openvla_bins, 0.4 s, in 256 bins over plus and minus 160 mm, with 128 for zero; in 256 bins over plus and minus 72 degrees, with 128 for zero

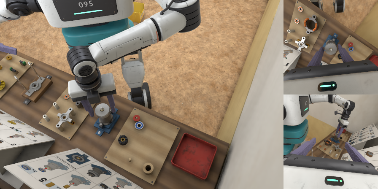R -444 -95 751, 95 22 23, -4 79 -62, 128. L -135 53 794, 6 52 85, 98 -20 6, 63. Camera 788, -6 -52 -85

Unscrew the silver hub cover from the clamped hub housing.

128 128 128 128 128 128 255 128 128 128 128 128 129 45
